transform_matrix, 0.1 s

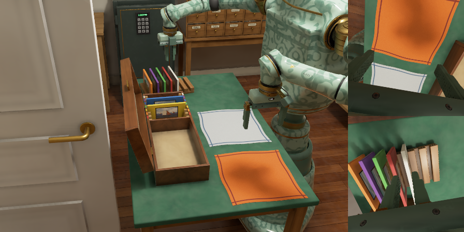R 446 -413 973, 1 4 -100, -100 6 -1, 22. L 368 274 1018, -1 -1 -100, 98 -18 -1, 110. Base. Camera 965 1039 1657, -29 -78 -55, -94 35 0
right matrix: -0.057 -0.998 0.014 0.446 -0.998 0.058 0.040 -0.413 -0.041 -0.011 -0.999 0.973; gripper: 0.022
left matrix: 0.184 0.983 -0.008 0.368 0.983 -0.184 -0.011 0.274 -0.012 -0.006 -1.000 1.018; gripper: 0.110
base: 0.000 0.000 0.000

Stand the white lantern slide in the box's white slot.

right matrix: -0.059 -0.998 0.009 0.446 -0.998 0.059 0.037 -0.413 -0.038 -0.007 -0.999 0.971
